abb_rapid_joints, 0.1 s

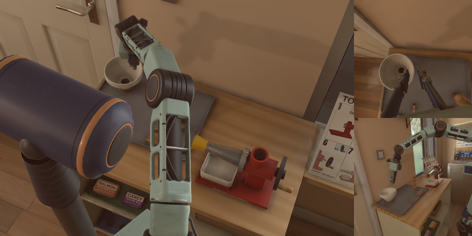R joints -45 65 31 55 -44 49 35, 442 633 161, 25 25 -94, 71 -71 0, 26. Torso joints 438. Base. Camera -144 -233 1346, 37 43 -83, 75 -66 0
MoveAbsJ [-45.0,65.4,31.3,55.2,-43.7,48.9,34.5], vmax, fine, tool0;
g_MoveTo 26.2;
Set_torso [438.2];
Set_base [0.0,0.0,0.0];

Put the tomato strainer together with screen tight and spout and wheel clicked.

MoveAbsJ [-45.8,68.7,30.9,51.7,-43.7,48.7,33.4], vmax, fine, tool0;
Set_base [0.0,0.1,0.0];
